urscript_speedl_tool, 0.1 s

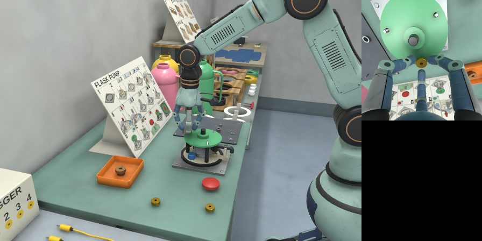R 32 457 951, -1 100 0, -88 -1 -48, 30, tips 0 -23 147, 20 11 146, -20 11 147. Base. Camera 568, 1 41 91, 100 -1 0

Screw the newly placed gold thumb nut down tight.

speedl(in_tool([0.000, 0.000, 0.000, 0.00, -0.01, -2.28]), a=5)
rq_move(202)
set_thumb([0.000, 0.000, 0.000])
set_index([0.000, 0.000, 0.000])
set_middle([0.000, 0.000, 0.000])
set_base([0.000, 0.000, 0.00])
